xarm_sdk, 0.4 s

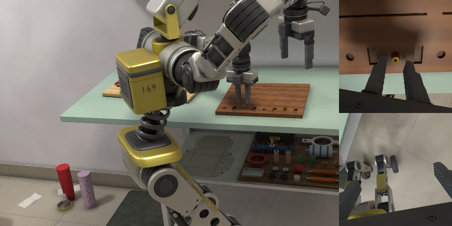R 330 -280 327, 0 0 -100, 0 -100 0, 110. L 352 109 55, 0 0 -100, 57 -82 0, 26. Base. Camera -445 -1434 811, 28 87 -41, 93 -35 -12
right.set_servo_cartesian([329.9, -279.7, 326.7, -180.0, 0.0, 0.0])
right.set_gripper_position(850)
left.set_servo_cartesian([352.5, 108.7, 55.1, -179.9, 0.0, 34.5])
left.set_gripper_position(200)
base.move(0.0, 0.0, 0.0)

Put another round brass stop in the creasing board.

left.set_servo_cartesian([353.4, 109.1, 46.1, -180.0, 0.0, 34.4])
